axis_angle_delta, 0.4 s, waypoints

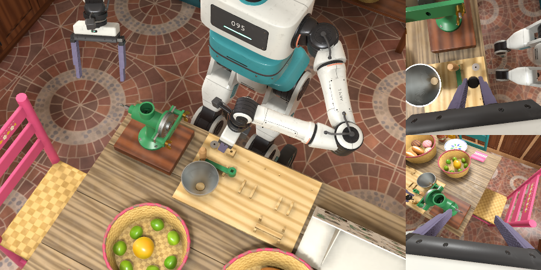R 477 -293 279, 43 26 -87, 44 -90 -5, 128. L 383 110 91, 1 -22 -98, -99 -10 1, 32. Base. Camera 1127 525 1664, -41 -27 -87, -55 84 -1

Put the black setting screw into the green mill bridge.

right position: 0.0 0.0 0.0
left position: 2.4 -2.9 3.5; rotation: -0.81 0.16 0.56 27.1; gripper: 2.2
base: 0.0 0.0 0.0
